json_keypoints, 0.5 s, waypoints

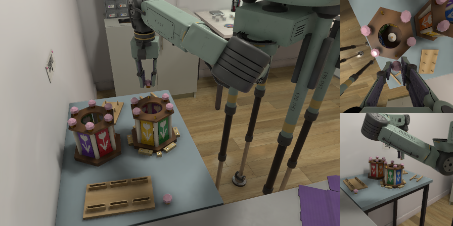R 513 -213 197, 0 0 -100, 70 -71 0, 23. Base. Camera 959 420 617, -53 -61 -59, -76 66 -1
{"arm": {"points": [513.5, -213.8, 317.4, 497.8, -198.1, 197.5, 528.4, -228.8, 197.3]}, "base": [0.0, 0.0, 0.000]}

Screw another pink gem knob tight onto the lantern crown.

{"arm": {"points": [513.2, -213.1, 299.6, 505.9, -205.8, 179.6, 520.0, -220.1, 179.6]}}
